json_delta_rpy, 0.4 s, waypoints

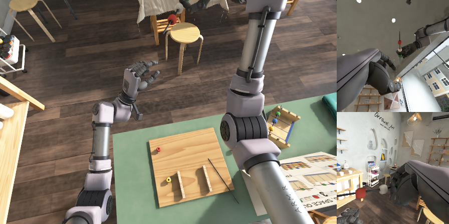R 679 -35 533, 4 69 -72, 80 42 44, 0, tips 15 39 109, 21 51 110, 5 44 70, -11 41 62, -27 38 56. L 616 49 345, 64 -77 5, -10 -15 -98, 23, tips 15 -20 124, 23 -72 125, 5 -44 74, -11 -40 66, -27 -38 59. Base. Head 0 65. Camera 221 0 806, 43 0 -90, 0 -100 0

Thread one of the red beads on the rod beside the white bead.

{"right": {"position": {"x": 29.7, "y": -25.8, "z": -55.1}, "rotation": {"roll": -1.6, "pitch": 0.8, "yaw": -13.0}, "thumb": {"thumb_x": 1.1, "thumb_y": 3.7, "thumb_z": -2.6}, "index": {"index_x": -1.0, "index_y": -4.7, "index_z": -3.0}, "middle": {"middle_x": 0.0, "middle_y": 0.0, "middle_z": -0.3}, "ring": {"ring_x": 0.1, "ring_y": 0.0, "ring_z": -0.6}, "little": {"little_x": 0.2, "little_y": -0.8, "little_z": -0.4}}, "left": {"position": {"x": -0.4, "y": -0.2, "z": 0.0}, "thumb": {"thumb_x": -0.1, "thumb_y": 0.4, "thumb_z": 0.0}, "index": {"index_x": -0.1, "index_y": 0.3, "index_z": 0.0}, "middle": {"middle_x": 0.0, "middle_y": 0.0, "middle_z": 0.1}, "ring": {"ring_x": -0.1, "ring_y": 0.0, "ring_z": 0.1}, "little": {"little_x": -0.1, "little_y": 0.0, "little_z": 0.1}}, "base": {"forward": 0.0, "left": 0.1, "turn_left": 0.0}}
